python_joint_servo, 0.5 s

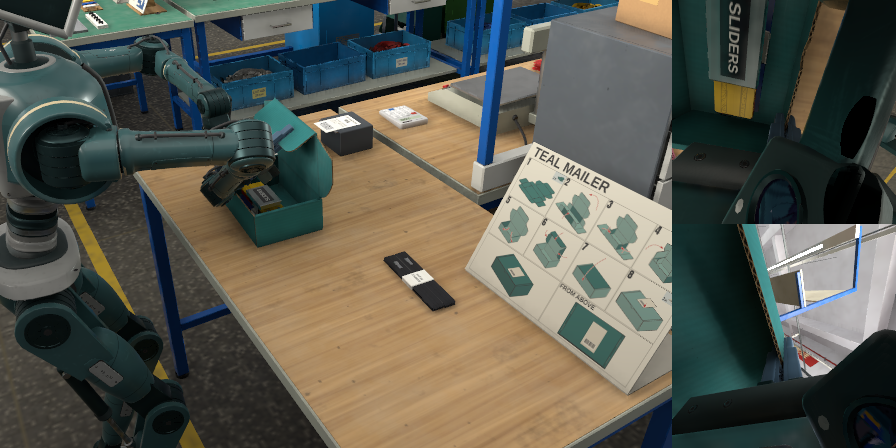R joints 87 11 -132 102 -34 -114 35, 525 -49 224, 87 1 49, -49 -1 87, 2. L joints 82 30 -96 109 80 -82 -9, 395 73 66, 1 -1 -100, -100 -1 -1, 3. Torso joints 428. Base. Camera 4 -1345 849, 37 76 -53, 89 -45 -1
right.servo_j([1.511, 0.196, -2.308, 1.779, -0.602, -1.985, 0.613])
right.gripper.move(0.002)
left.servo_j([1.433, 0.521, -1.671, 1.909, 1.398, -1.439, -0.160])
left.gripper.move(0.003)
torso.move(0.428)
base.move(0.000, 0.000, 0.000)

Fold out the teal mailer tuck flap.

right.servo_j([1.511, 0.336, -2.096, 1.989, -0.439, -1.820, 0.437])
right.gripper.move(0.045)
left.servo_j([1.425, 0.521, -1.678, 1.903, 1.393, -1.433, -0.164])
left.gripper.move(0.000)
torso.move(0.427)
